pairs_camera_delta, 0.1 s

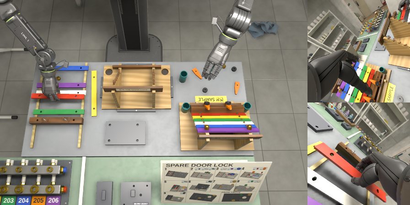R -455 -30 1244, 0 47 88, 0 88 -47, 20, tips 13 21 105, 18 54 106, 4 54 105, -8 33 56, -18 33 50. L 222 -141 1020, -1 43 90, 56 -75 36, 81, tips 13 10 103, 18 -89 104, 3 -90 105, -11 -90 102, -24 -88 86. Base. Camera 1246, 0 -34 -94

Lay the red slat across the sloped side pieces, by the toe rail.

R: position x=+30 y=-40 z=-44 rotation rx=-12.3 ry=+0.0 rz=-0.1 grip=-15 thumb thumb_x=+1 thumb_y=+14 thumb_z=-4 index index_x=-1 index_y=-9 index_z=-2 middle middle_x=+0 middle_y=-4 middle_z=-1 little little_x=+0 little_y=+0 little_z=+0 | L: position x=+0 y=-1 z=+0 rotation rx=-0.1 ry=+0.0 rz=+0.0 | base forward=+0 left=+0 turn_left=+0.0
